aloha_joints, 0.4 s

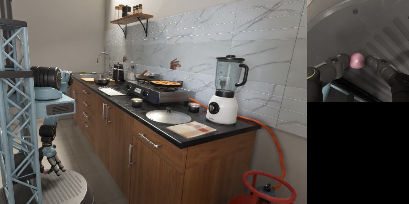R joints -59 91 9 139 9 -42 103, 71 158 348, -11 -9 -99, 65 -76 0, 24, tips 0 -25 176, 30 110 169, 0 22 178, -30 109 169. Torso joints 360. Base. Camera -248 -1168 1157, 68 69 -23, 72 -69 7
[-1.031, 1.583, 0.153, 2.419, 0.155, -0.735, 1.798, 0.16, 0.000, -0.025, 0.176, 0.030, 0.110, 0.169, 0.000, 0.022, 0.178, -0.030, 0.109, 0.169, 0.360, 0.000, 0.000, 0.000]

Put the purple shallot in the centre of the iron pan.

[-1.035, 1.573, 0.152, 2.426, 0.154, -0.730, 1.804, 0.06, 0.000, -0.021, 0.175, 0.030, 0.116, 0.164, 0.000, 0.015, 0.177, -0.030, 0.109, 0.169, 0.362, 0.000, 0.000, 0.000]
